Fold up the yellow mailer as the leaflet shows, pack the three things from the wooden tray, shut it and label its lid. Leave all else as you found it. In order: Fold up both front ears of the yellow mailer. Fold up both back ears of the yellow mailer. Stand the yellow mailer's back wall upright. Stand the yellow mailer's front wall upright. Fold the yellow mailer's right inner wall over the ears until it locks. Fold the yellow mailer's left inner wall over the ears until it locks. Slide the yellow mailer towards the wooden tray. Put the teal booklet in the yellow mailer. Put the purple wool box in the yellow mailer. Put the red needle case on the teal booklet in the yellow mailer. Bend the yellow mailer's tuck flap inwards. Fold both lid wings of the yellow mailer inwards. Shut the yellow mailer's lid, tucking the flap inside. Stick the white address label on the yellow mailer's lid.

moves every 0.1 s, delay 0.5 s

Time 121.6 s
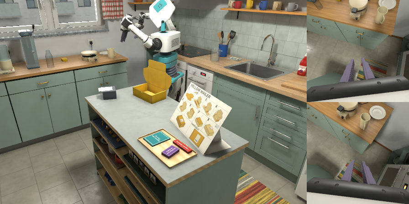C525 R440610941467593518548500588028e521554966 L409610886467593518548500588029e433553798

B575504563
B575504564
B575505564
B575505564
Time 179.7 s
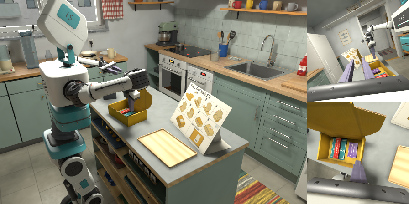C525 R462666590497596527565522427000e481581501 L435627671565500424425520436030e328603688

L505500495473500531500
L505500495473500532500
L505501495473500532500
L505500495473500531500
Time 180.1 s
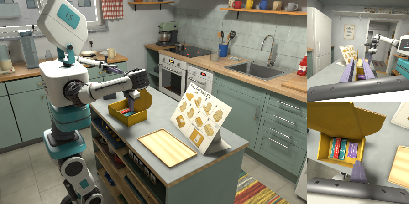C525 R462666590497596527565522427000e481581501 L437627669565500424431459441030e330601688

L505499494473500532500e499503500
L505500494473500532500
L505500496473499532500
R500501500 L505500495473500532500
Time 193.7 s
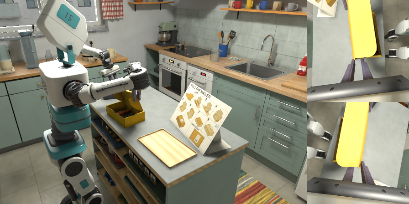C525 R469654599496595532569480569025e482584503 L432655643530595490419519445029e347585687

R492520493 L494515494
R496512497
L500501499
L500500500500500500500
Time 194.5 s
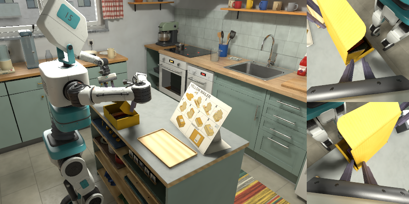C525 R463665592476592530529477593033e484596497 L425666638524593472403521488030e341594689

R515463495494516499500e496475501 L517483526497486508500
R506454497491517500524e495468509 L530495529493487512479
R501452498489516500500e494467515 L537503528491487514500e548494496
R497454500489516500540e493469520 L540507523491487515493e555497493
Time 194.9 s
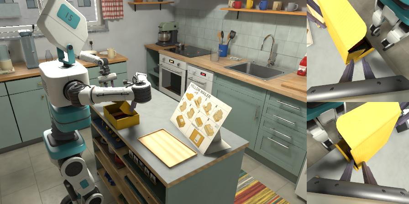C525 R465664592478593529533479592032e484595497 L425664640525593473404521484030e340593689

R485466508488517500523e493470531 L542514509494487515500
R474482519488517499515e491473543 L542522496496487515500
R468497527490514499500e489479548 L541527488497488515500
R466506529492511499500 L540527482498489513495
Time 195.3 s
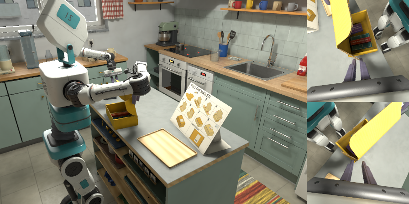C525 R469646590485596522554489584052e482583500 L436660652515594468407503464010e352590688

R469508529496507499500 L535524473500492508500
R473507528 L530525466500496504500
R482506521 L526526463500498502500
R492504512501500500500 L522525464
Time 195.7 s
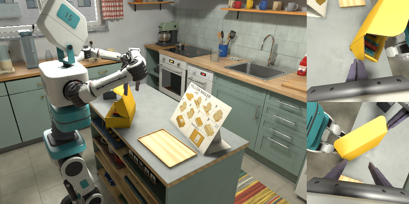C525 R459636597489599509572501569087e478571516 L454667652500592461417479448004e380593680

R497504505 L513518474
R500504503501500501503 L504508488
hold
R502503502
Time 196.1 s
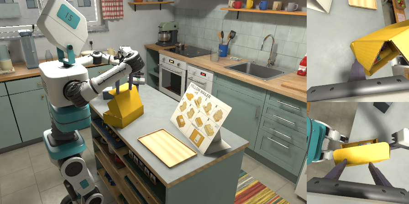C525 R448638608491599505577504564086e473569532 L468677639495591460424470442000e397600667

L499503497
hold
hold
hold
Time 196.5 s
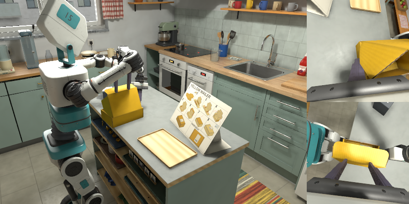C525 R446639609491599506577503564085e473569533 L471681633495592460424471442000e401603664

R502500501 L504502501
R503495501500499500485 L508502506501501500511
R504479500 L508497519
R506463497501500500477 L503489532501500500520
R518467489503500500500 L494482533
R532481481504500500494e508498467 L486479529500500500509
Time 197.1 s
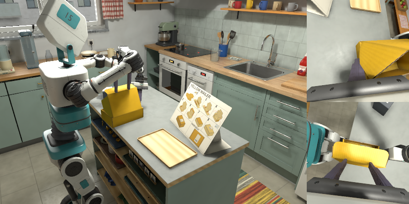C525 R446639609491599506577503564087e473569533 L471681633495591460424471442000e402603663

R541492476505500500500e511504461 L482478524501500498500
R541496476506500499494 L480479519502500496500
R538498478505500499500 L480486508503499492500
R536498479505501499495 L482494495504499488500e457483529
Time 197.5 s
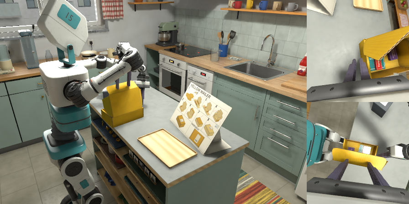C525 R449628608491599507577502564065e473566529 L473678642495592460424471442020e402603662

R537498479505501499500 L484498488505500487500e458484523
R539497477505500499495 L485498485504500487500e462488518
R539497477505500499500 L489498486503500489500
R536498480505501499500 L493499491501500494500
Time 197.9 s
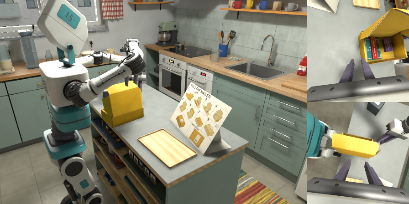C525 R466624598492598516577496564054e477569512 L466669652500593463423476441029e389596674

R527499485504501499500 L497500496500500498500
R516499491 L499500499500500499500
R507499496
R503499499
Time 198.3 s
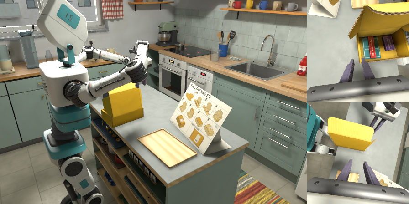C525 R482623589493597524577490563044e478574498 L459668647519593469421496439029e373590682

hold
L500501499
hold
hold
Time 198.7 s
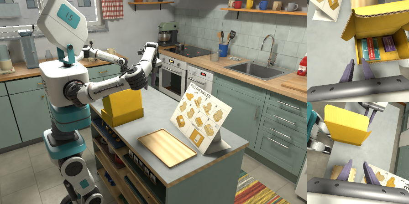C525 R492622583494596529578487562044e479577493 L458668645523593470421500439029e371590683

L500501500
L502509499500501500500
L505517497500502500500
L506523494
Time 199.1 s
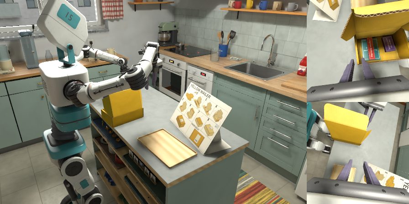C525 R493622583494596528578487562044e479577493 L458668645523593470421500439029e371590683

L506524493
L504519494
L503512496
hold
L501501500
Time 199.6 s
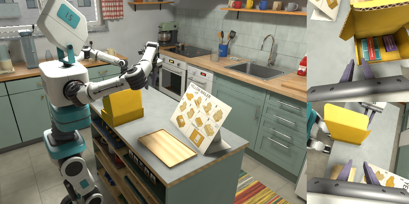C525 R493622583494596528578487562044e479577493 L459673644522593469419500441029e374593682

hold
L500500500500500500471
hold
hold
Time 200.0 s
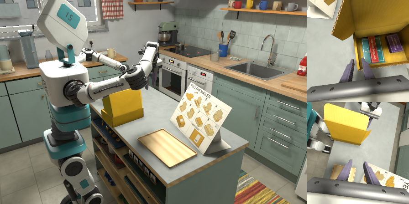C525 R493622583494596528578487562044e479577493 L461680642522593470419500441029e376596682

hold
hold
hold
hold
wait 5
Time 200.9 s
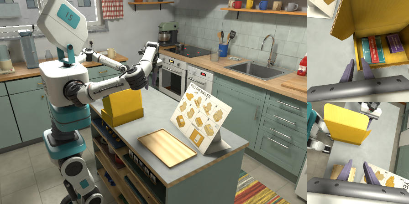C525 R493622583494596528578487562044e479577493 L461680642522593470419500441010e376596682

L497500503500495500500
L494500507500489500500
L491500509500485500500
L490500509500483500500
L488500508500481500500e484488504
L486500508500479500500e484486503
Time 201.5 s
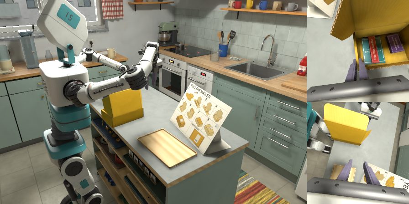C525 R493622583494596528578487562044e479577493 L460680642523593470421500439009e376595682

L484500506500478500500e483486503
L483500504499477500500e486489502
L482500502499475500500e486498503
L482500499499474500500e488502503
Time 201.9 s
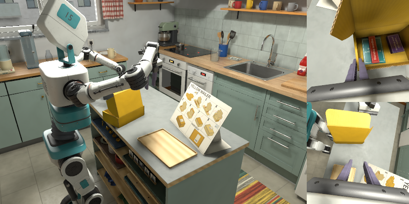C525 R493622583494596528578487562044e479577493 L456680646530593477440500420009e369592684

L483500497500474500500e493501502
R500500500 L484500495500474500500e500499500
L485500492499474501500e507499498
L486501489499474501500e511499498
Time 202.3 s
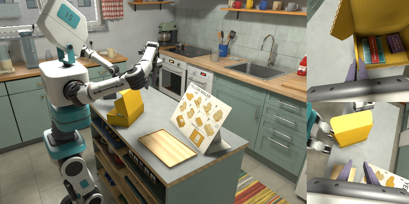C525 R493622583494596528578487562044e479577493 L449680648536593489471500404009e362587685

L485501488500476500500e515500496
L483501486500478501500e518499495
L484501486499480501500e518499494
L486501486499481501500
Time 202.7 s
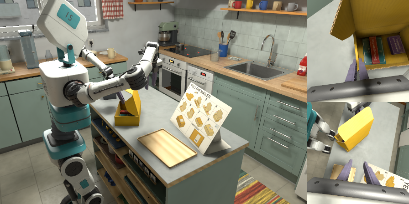C525 R493622583494596528578487562044e479577493 L442680646538592504509500400009e361587686

L488501487499484501500
L491501489500487501500
L495501493499492501500
hold
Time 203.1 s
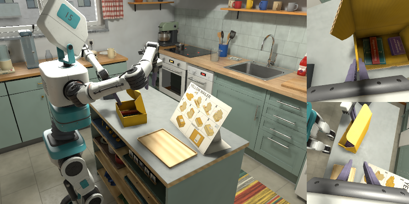C525 R493622583494596528578487562044e479577493 L435680641535592516541500409009e368587684

L499501500
hold
L499501500500500501521
hold
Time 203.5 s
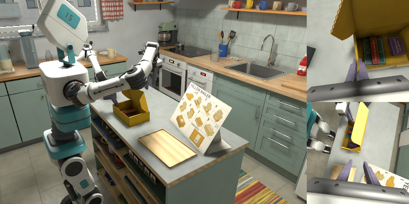C525 R493622583494596528578487562044e479577493 L431680636531592522558500418009e375588681

hold
hold
hold
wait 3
L500498500
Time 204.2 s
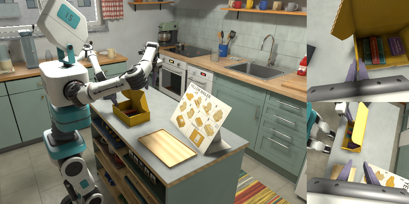C525 R493622583494596528578487562044e479577493 L431680636531592522558500418019e375588681

L497491498
L494482497500501500500
L490473500500506500500
R500502500501500500500 L486467505500513500503
R501510500503500501500 L486473514499521499500e439491514
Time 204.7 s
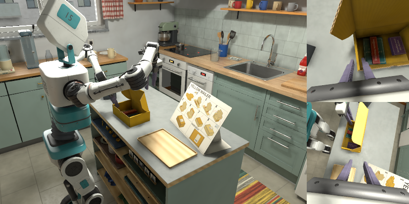C525 R493622583494596528578487562044e479577493 L431680636531593522558500418030e375588681

R503518499505500502497 L488482522499527499500
R504523499506500502500 L489487525499529499500
R504524500506500502500e500513486 L489488525500530498503
R504524499506500503500 L492488525501530498500
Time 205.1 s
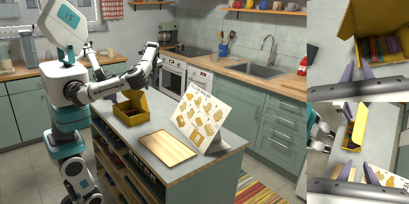C525 R493622583494596528578487562044e479577493 L428671636532593520552500415030e365583683

R504523499506500503500 L497489525502530498500
R505524499506501502497 L506491523503530496500
R505523500506501502495 L513493521504530494500
R503523500506500503500 L518494520505529494500
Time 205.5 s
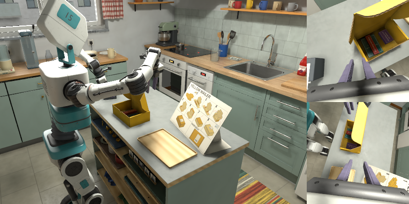C525 R494630582492593535578484561044e479583487 L422663645539592504516498401034e334588687

R502523501505500503500 L522495519506529493500
R500522506504500502500 L524495518506529492500e516494503
R496519511503500501500 L523495516505527492500
R493514514 L524496508504522493500
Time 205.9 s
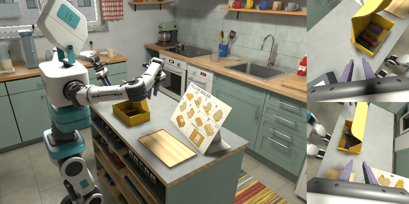C525 R496641582488589544579482558036e479590482 L423658655542590488471501404034e322594686

R493510515501500500497 L523498498504517495500
R495506511 L517498495503510497500
R497503505 L509499497501505498500
R498500502 L504499499501502499500
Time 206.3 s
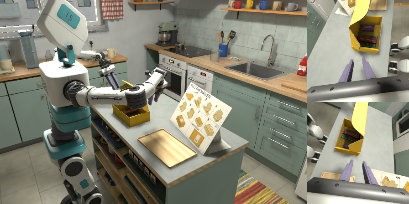C525 R496650584485585550580480557036e479595481 L432656663544586476435512425034e329592687

R499500501
L500500499500500500500
hold
L500500500
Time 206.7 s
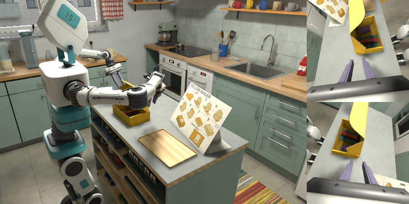C525 R494654589485585551580480557036e480596484 L440655663543585470421519442034e336591688

hold
R500500500
hold
hold
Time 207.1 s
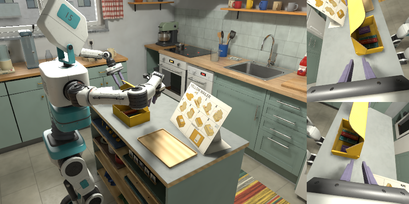C525 R493655590485585551580480557033e480596484 L441655663543585469420520443034e337591688

R484505490499503496488 L486501491500500500475
R468511479498505493476e488495472 L473502482500500500466
R461512474498505491500 L472504474
R462512476498505492470 L480509470
R463514487497505492500 L487513467
R462515500496504492500 L492515466
R463514515494503493500 L499518468e514496502
